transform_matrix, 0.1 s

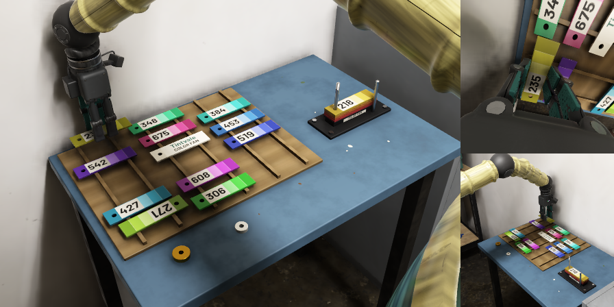R 971 -241 848, 0 0 -100, -98 21 0, 35. Base. Camera 133 187 1500, 55 -53 -64, -71 -70 -3
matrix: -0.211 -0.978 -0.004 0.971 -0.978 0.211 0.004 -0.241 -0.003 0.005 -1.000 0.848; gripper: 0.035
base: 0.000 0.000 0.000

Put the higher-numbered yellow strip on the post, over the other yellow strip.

matrix: -0.210 -0.978 -0.009 0.945 -0.978 0.210 0.006 -0.277 -0.004 0.010 -1.000 0.858; gripper: 0.030
